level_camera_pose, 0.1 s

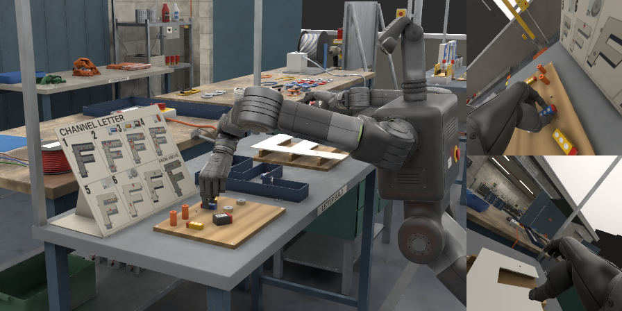R 288 407 2157, -42 77 48, -51 -64 58, 86, tips 15 -4 124, 21 98 125, 4 97 125, -12 98 122, -28 98 106. L -64 546 1557, -2 100 -4, 38 5 92, 2, tips 15 -35 124, 15 -61 125, 7 -44 68, -10 -40 60, -21 -40 54. Base. Camera 566, 0 25 97, 100 -1 0
R572602789458577548449436558086t500500500i500500500m500500500r500500500l500500500 L484636639498600496538505592002t500500500i500500500m500500500r500500500l500500500 B500500500

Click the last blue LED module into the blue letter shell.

R572602789458577548449436558087 L484630639498600496539505592000t501486496i502513496m500500497r500500499l500499498
